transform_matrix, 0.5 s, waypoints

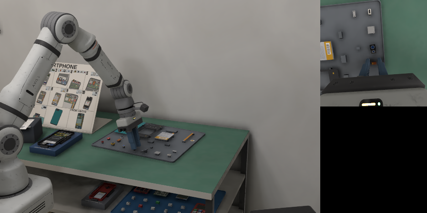R 541 -219 827, -2 -26 -97, -100 5 0, 22. Base. Camera -952 -996 1539, 87 39 -31, 41 -91 -1
matrix: -0.050 -0.999 -0.017 0.541 -0.965 0.053 -0.256 -0.219 0.256 0.003 -0.967 0.827; gripper: 0.022
base: 0.000 0.000 0.000

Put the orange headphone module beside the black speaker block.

matrix: -0.052 -0.999 -0.010 0.541 -0.965 0.053 -0.257 -0.219 0.257 -0.003 -0.966 0.827; gripper: 0.013
